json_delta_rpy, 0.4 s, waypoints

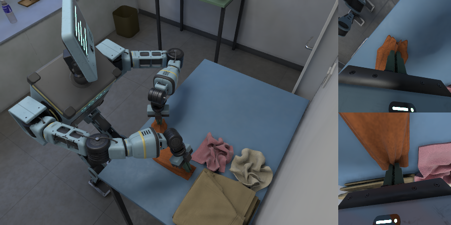R 698 34 825, 41 0 -91, -1 100 -1, 3. L 419 185 822, 1 0 -100, 82 57 1, 4. Base. Camera 982 -480 1962, -38 51 -77, 82 57 -3

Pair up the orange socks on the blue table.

{"right": {"position": {"x": 0.1, "y": -0.8, "z": -4.0}, "grip": 0.02}, "left": {"position": {"x": 0.0, "y": -0.1, "z": -3.5}, "grip": 0.00}}
